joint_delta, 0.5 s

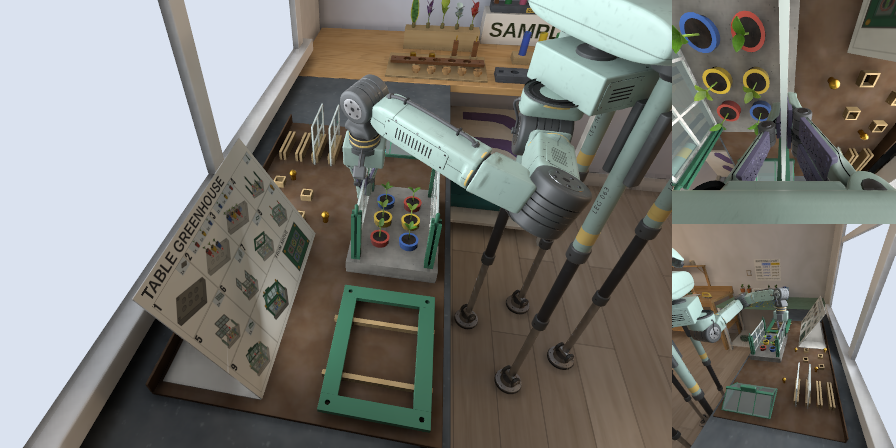R joints -55 101 73 110 -116 -97 60, 643 -49 139, -9 -15 -98, 86 -50 0, 3. Torso joints 619. Base. Camera 939 649 750, -22 -69 -69, -95 33 -2

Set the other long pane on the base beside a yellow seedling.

R498493504508509506499514
